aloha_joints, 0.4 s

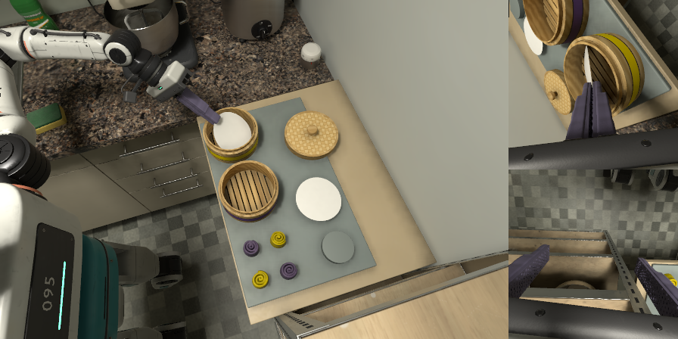R joints 124 59 -94 116 -63 105 -120, 357 -256 199, 0 0 -100, 0 100 0, 128. L joints 82 111 -82 125 107 -46 69, 413 390 103, 61 -35 -71, -62 36 -70, 1. Torso joints 361. Camera 459 -70 754, 4 41 -91, 98 -18 -3
[1.434, 1.932, -1.428, 2.189, 1.871, -0.808, 1.204, 0.01, 2.160, 1.028, -1.636, 2.023, -1.096, 1.826, -2.095, 1.00, 0.361]

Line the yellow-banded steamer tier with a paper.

[1.397, 1.888, -1.401, 2.175, 1.808, -0.867, 1.266, 0.11, 2.160, 1.029, -1.635, 2.024, -1.096, 1.826, -2.094, 1.00, 0.361]
